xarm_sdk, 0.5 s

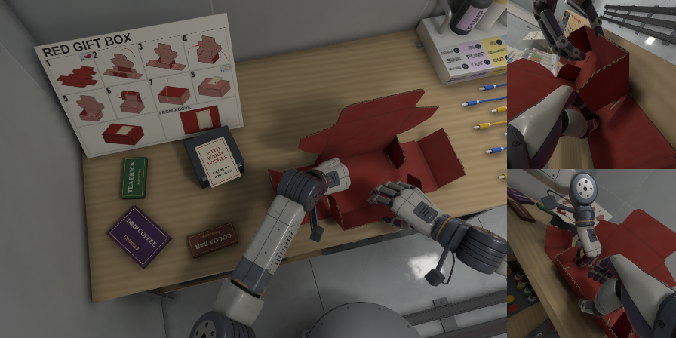R 415 -9 66, 36 22 -91, 78 47 42, 46, tips 16 16 125, 21 76 125, 4 77 125, -13 77 121, -28 79 109. L 526 84 17, 38 -1 -93, -1 100 -1, 0, tips 13 -38 124, 17 -50 124, 6 -50 125, -12 -49 121, -28 -48 109. Base. Camera 251 338 921, 36 -9 -93, -23 -97 0
right.set_servo_cartesian([415.3, -9.3, 65.9, 155.1, -0.2, 121.1])
right.set_gripper_position(405)
right.move_thumb(16.0, 15.6, 124.8)
right.move_index(21.5, 76.0, 125.2)
right.move_middle(4.3, 76.7, 125.4)
right.move_ring(-12.5, 77.1, 121.5)
right.move_little(-27.7, 79.2, 109.2)
left.set_servo_cartesian([525.6, 84.3, 17.4, -179.1, 22.2, -178.8])
left.set_gripper_position(0)
left.move_thumb(13.4, -38.4, 123.9)
left.move_index(17.3, -50.0, 124.1)
left.move_middle(6.4, -49.7, 125.0)
left.move_ring(-12.3, -49.2, 121.0)
left.move_little(-27.9, -48.5, 109.3)
base.move(0.0, 0.0, 0.0)

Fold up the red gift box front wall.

right.set_servo_cartesian([453.0, -7.6, 82.3, 155.2, -0.3, 121.1])
right.set_gripper_position(296)
right.move_thumb(13.9, 19.7, 123.4)
right.move_index(21.5, 76.2, 125.2)
right.move_middle(4.3, 76.8, 125.5)
right.move_ring(-12.5, 77.0, 121.4)
right.move_little(-27.7, 79.1, 109.5)
left.set_servo_cartesian([526.6, 88.5, -2.7, -180.0, 20.8, -178.9])
left.move_thumb(19.5, -71.9, 106.7)
left.move_index(19.9, -35.0, 117.1)
left.move_middle(5.2, -39.6, 119.8)
left.move_ring(-11.3, -46.1, 119.4)
left.move_little(-27.3, -47.7, 109.0)
